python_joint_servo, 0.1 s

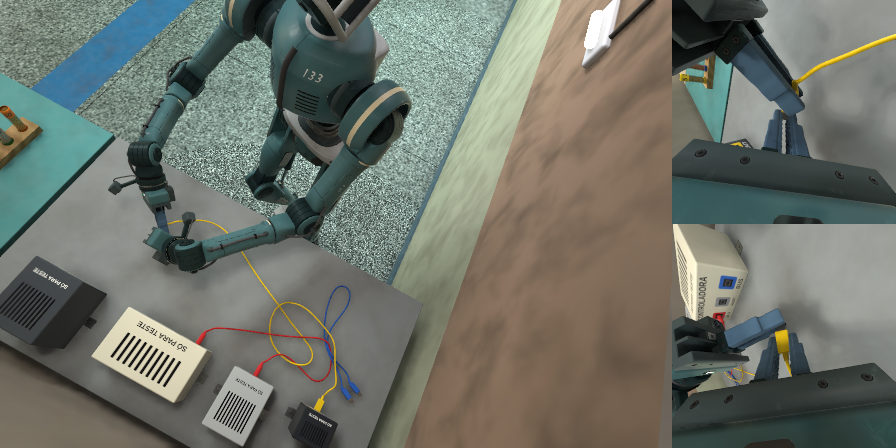R joints 38 16 -43 85 51 -64 -131, 553 -3 81, 34 58 -74, -6 -77 -63, 15. L joints 40 3 -20 64 55 -76 40, 586 8 75, 18 -70 -69, -33 62 -71, 7. Torso joints 491. Base. Camera 586 468 1091, -38 -16 -91, -72 67 18
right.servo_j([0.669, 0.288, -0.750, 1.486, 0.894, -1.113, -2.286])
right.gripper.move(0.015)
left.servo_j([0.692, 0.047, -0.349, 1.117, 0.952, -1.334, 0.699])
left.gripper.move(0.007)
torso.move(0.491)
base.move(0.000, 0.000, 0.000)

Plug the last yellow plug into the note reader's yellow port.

right.servo_j([0.668, 0.289, -0.750, 1.488, 0.894, -1.113, -2.285])
right.gripper.move(0.000)
left.servo_j([0.691, 0.047, -0.349, 1.120, 0.951, -1.334, 0.700])
left.gripper.move(0.000)
base.move(0.029, -0.018, 0.107)
